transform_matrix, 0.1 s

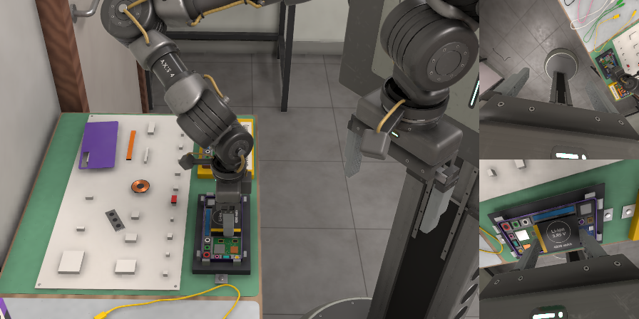R 311 -264 42, -1 0 -100, -64 -77 0, 75. L 368 121 445, 0 0 -100, 0 -100 0, 110. Base. Camera 840 398 957, -48 -57 -67, -77 63 1
right matrix: 0.767 -0.642 -0.008 0.311 -0.642 -0.767 0.001 -0.264 -0.007 0.004 -1.000 0.042; gripper: 0.075
left matrix: 1.000 0.001 0.000 0.368 0.001 -1.000 0.001 0.121 0.000 -0.001 -1.000 0.445; gripper: 0.110
base: 0.000 0.000 0.000

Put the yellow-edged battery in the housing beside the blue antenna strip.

right matrix: 0.770 -0.639 -0.004 0.311 -0.639 -0.770 0.003 -0.264 -0.006 0.000 -1.000 0.033; gripper: 0.073
left matrix: 1.000 0.001 0.000 0.368 0.001 -1.000 0.001 0.120 0.000 -0.001 -1.000 0.445
